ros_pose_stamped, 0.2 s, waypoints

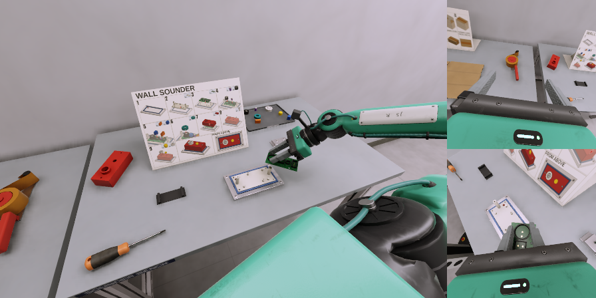R 405 -451 97, 46 54 -71, 75 -66 -1, 34. L 442 455 334, 83 -25 -50, -30 -95 -2, 110. Base. Head -34 43. Camera 121 -47 553, 61 -41 -68, -55 -83 0
right_pose: {position: {x: 0.4050, y: -0.4511, z: 0.0973}, orientation: {x: -0.842, y: -0.380, z: -0.346, w: 0.163}}
right_gripper: {position: 0.0340}
left_pose: {position: {x: 0.4417, y: 0.4554, z: 0.3337}, orientation: {x: 0.855, y: -0.137, z: 0.496, w: 0.066}}
left_gripper: {position: 0.1100}
base: {forward: 0.0000, left: 0.0000, turn_left: 0.000}
head: {pan: -0.587, tilt: 0.742}

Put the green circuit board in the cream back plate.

right_pose: {position: {x: 0.4078, y: -0.4289, z: 0.1023}, orientation: {x: -0.807, y: -0.450, z: -0.331, w: 0.192}}
right_gripper: {position: 0.0000}
left_pose: {position: {x: 0.4419, y: 0.4562, z: 0.3333}, orientation: {x: 0.855, y: -0.137, z: 0.497, w: 0.066}}
base: {forward: -0.0001, left: 0.0000, turn_left: 0.000}
